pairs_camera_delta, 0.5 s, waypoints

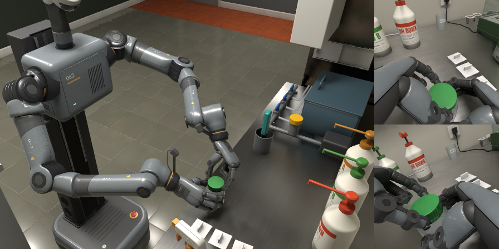R 91 226 1092, 75 17 64, 48 52 -71, 55, tips 18 11 124, 27 83 125, 6 82 124, -15 78 121. L 102 189 1075, -34 92 21, -81 -40 43, 31, tips 21 -13 124, 26 -76 125, 6 -45 63, -14 -43 56. Camera 883, 0 -80 -60

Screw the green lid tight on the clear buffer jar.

R: position x=-1 y=+0 z=+0 rotation rx=+0.4 ry=-0.6 rz=-1.1 grip=-15 thumb thumb_x=-2 thumb_y=+35 thumb_z=-8 index index_x=+0 index_y=-17 index_z=-2 middle middle_x=+0 middle_y=-10 middle_z=-2 ring ring_x=-1 ring_y=-3 ring_z=+0 | L: position x=+1 y=+0 z=-1 rotation rx=+0.0 ry=+8.3 rz=+6.3 grip=-15 thumb thumb_x=-4 thumb_y=-34 thumb_z=-9 index index_x=-3 index_y=+33 index_z=-11 middle middle_x=+0 middle_y=+1 middle_z=+0 ring ring_x=+0 ring_y=+1 ring_z=+0
